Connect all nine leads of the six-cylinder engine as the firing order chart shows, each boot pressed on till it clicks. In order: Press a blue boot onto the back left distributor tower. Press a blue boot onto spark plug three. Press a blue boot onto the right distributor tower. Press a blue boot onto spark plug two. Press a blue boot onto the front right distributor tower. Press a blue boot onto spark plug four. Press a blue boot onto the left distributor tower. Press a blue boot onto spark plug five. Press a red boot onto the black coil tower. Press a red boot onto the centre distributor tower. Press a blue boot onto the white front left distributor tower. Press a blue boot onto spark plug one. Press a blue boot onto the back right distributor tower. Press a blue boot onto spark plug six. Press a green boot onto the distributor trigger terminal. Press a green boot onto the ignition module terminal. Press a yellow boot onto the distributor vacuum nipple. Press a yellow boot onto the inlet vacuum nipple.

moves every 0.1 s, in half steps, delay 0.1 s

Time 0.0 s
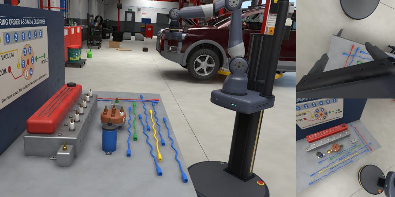C516 R539546682499600500562500421110e620467666

hold
B502502498
B506506494
B512511488
B519517482
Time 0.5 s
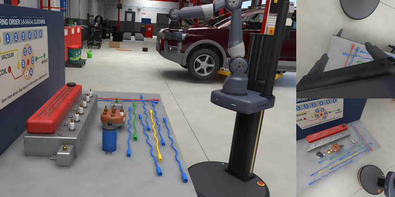C516 R539546681499600500561500421110e620467665

B525523476
B530528471
B535532466
B539535462
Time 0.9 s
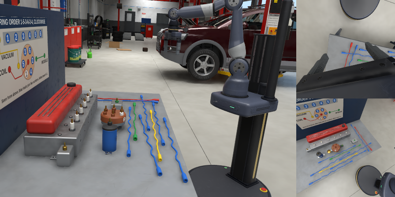C516 R537546674499600500554500416110e617467653

R500500500 B544539457
B546541455
B549544452
B551545451
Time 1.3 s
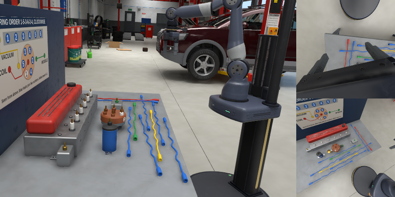C516 R534546663499600500543500410110e610467633

B552546450
B552545451
B552545450
B549544452
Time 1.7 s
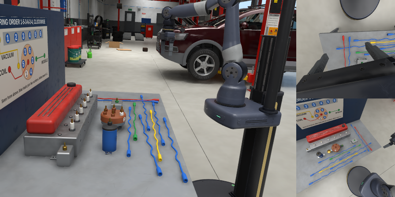C516 R527546652499600500528500404110e598467610

B547542455
B544539458
B539535462
B536532465
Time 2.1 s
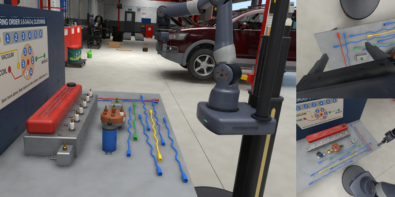C516 R520546642500600500515500401110e585467590

B530528470
B524523476
B520518481
B513512487
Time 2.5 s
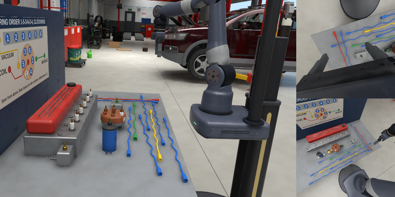C516 R515546636500600500506500400110e574467579

B507506493
hold
hold
hold
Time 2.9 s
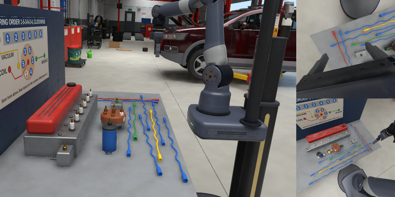C516 R514546636500600500505500400110e571467576

hold
hold
R498504490500494497460
R497512475501488493460
R493524455501478487460
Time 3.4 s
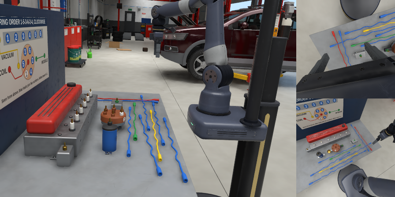C516 R514547634501600500508500400101e570467576

R492534437501470482460
R488542422505462477460
R487548415508458477460
R485552414508458477460
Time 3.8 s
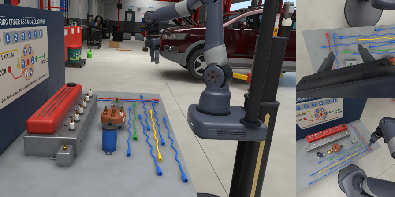C516 R511555620515599506532501405065e569467573

R487552415509458479462
R485554414512458479500
R486554420514458480500
R486558422515458481500
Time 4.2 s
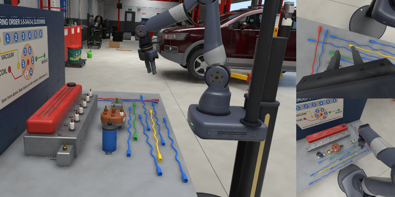C516 R508567600528594522561501420029e563468569

R484560424515458484500
R484558432517458486500
R485558435518458487500
R485556438518458487500
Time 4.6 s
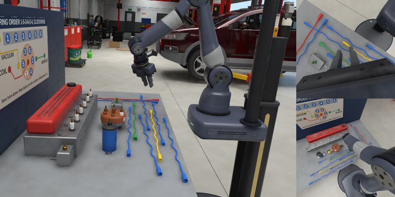C516 R504581584529585544583501444023e551471562

R483558445520456488500
R485556455521458492500
R486554459523458494500
R488552466521458495500
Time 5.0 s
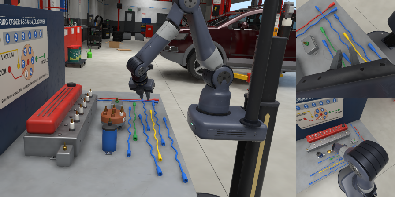C516 R501593572517574565597500474023e538478549

R487552473521458498500
R488544483520460500500
R493538490518464501500
R496526496513474501500
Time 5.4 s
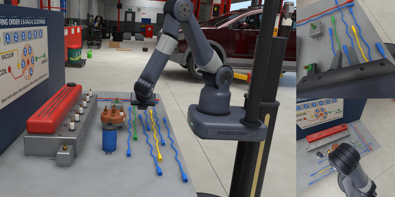C516 R498604566496562578600500505023e529488536

R499514499507486501500
R500506500503494500500
hold
hold
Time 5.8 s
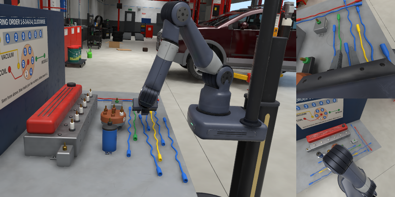C516 R498607566488558581599500515023e527492531

hold
hold
hold
R502498504
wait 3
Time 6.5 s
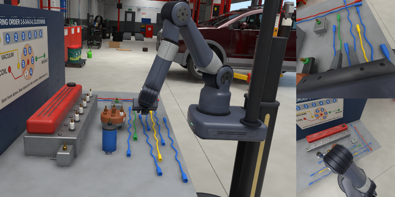C516 R498607566488558581599500515023e527492531

R502506510
R500514520
R496524530
R494532538
R496534535
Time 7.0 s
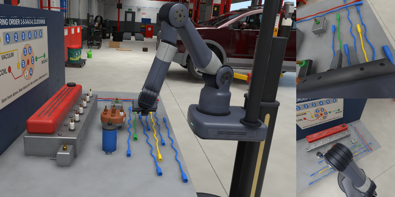C516 R497610570488558581599500515023e524494532

R499530524
R499520513
R499512504
hold
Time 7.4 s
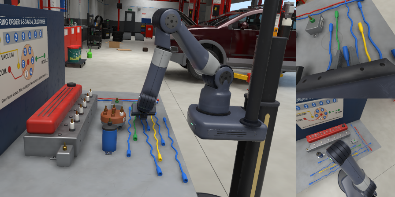C516 R496617575488558581599500515023e518500534

hold
R501500501500500500477
hold
hold
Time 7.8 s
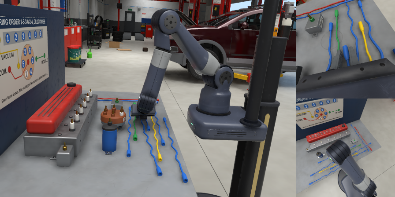C516 R496618575488558581599500515017e517500534

hold
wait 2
R503490503
R501480501497502500500
R499466499492504500500
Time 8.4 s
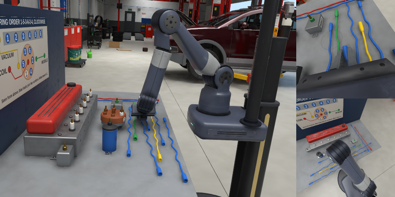C516 R496617575488558581599500515014e518500534

R494452494483508498500
R488442486472514498500
R481442479462520499500
R478448476458522498500
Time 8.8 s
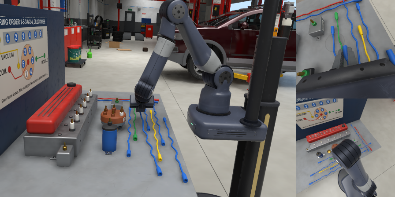C516 R495607574494568573600500509014e527488541

R473450471455522498500
R468452467453522502500
R465456464453522505500
R462460461455522507500
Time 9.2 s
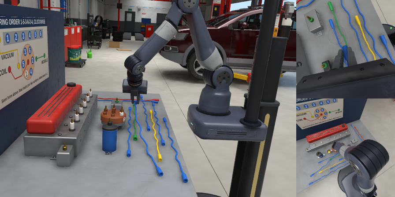C516 R488595566504591542599500490014e540477553

R461464460456522508500
R460466458456522511500
R457468456455522512500
R455472454456524514500
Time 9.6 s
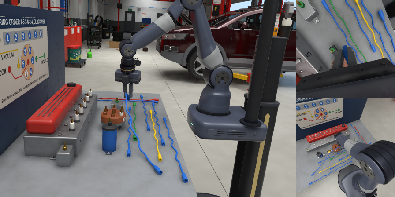C516 R480587558503599514597500476014e543475557

R455476454456524516500
R457484453458524518500
R459492453458524518500
R457502450458524521500
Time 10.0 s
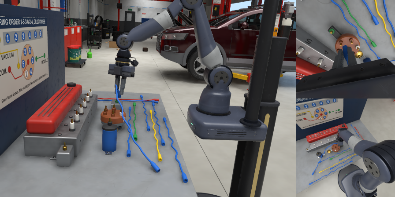C516 R470582548491598482591500459014e543475560

R459510450462522522500
R465520455469520520500
R472526465476518516500
R484524479485512510500
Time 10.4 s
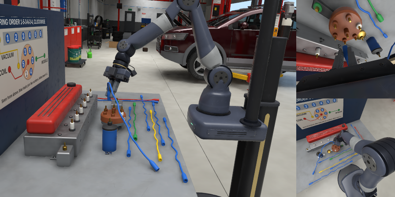C516 R460584537472587458583500444014e540476561

R494518489
hold
R501502499499500501500
hold
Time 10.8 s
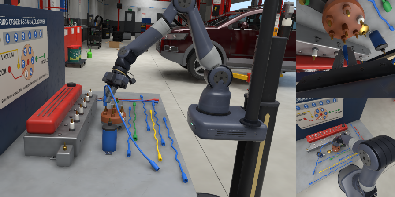C516 R458588533466582454580500440014e537478561

hold
hold
hold
hold
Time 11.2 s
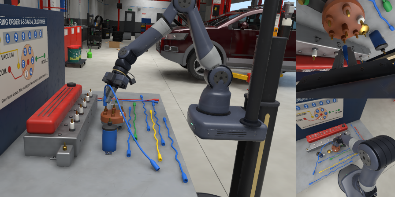C516 R458588533465582454580500440014e537478561

R501498499
hold
hold
hold
